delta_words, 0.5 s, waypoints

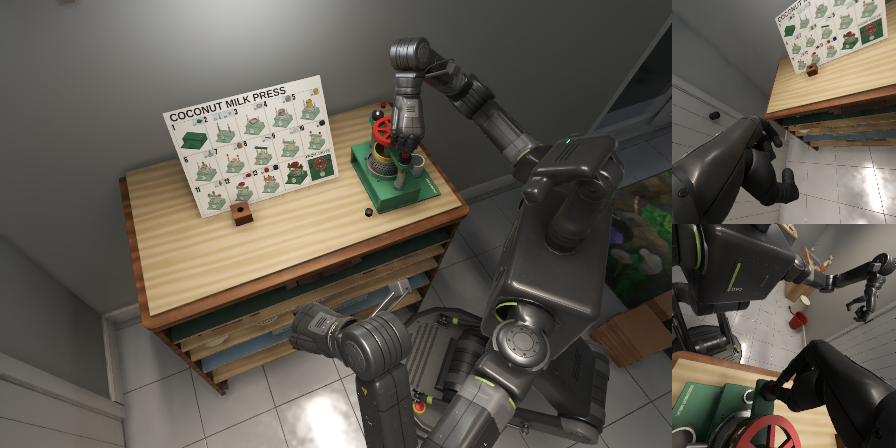R 189 738 715, -1 100 1, 4 1 -100, 0, tips 13 36 124, 17 48 124, 7 44 69, -10 41 61, -22 40 55. L -16 724 237, 0 100 0, 81 -1 -59, 21, tips 17 -22 107, 17 -72 108, 6 -43 74, -10 -40 66, -22 -39 60. Base. Camera 977, 1 83 55, 100 -1 0

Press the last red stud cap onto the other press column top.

R left 2 up 26 near 2 tipnear 1 tipright 1 open 1t502499500i499510501m500500506r500500504l501499504 L left 1 open 1i500500500m500500500r500500500l500500500 B500500500
